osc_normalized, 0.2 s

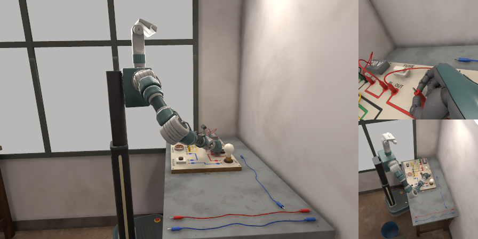R 472 -88 850, 5 82 -57, 100 -6 0, 1, tips 19 34 106, 19 55 108, 6 45 63, -10 43 56, -22 42 50. Base. Camera -75 -1246 1323, 27 94 -22, 96 -28 -2

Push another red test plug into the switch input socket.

[0.005, -0.001, -0.010, 0.000, 0.000, 0.000, 1.00, 0.000, 0.000, 0.000, 0.000, 0.000, 0.000, 0.000, 0.000, 0.000, 0.000, 0.000, 0.000, 0.000, 0.000, 0.000, 0.000, 0.000, 0.000]
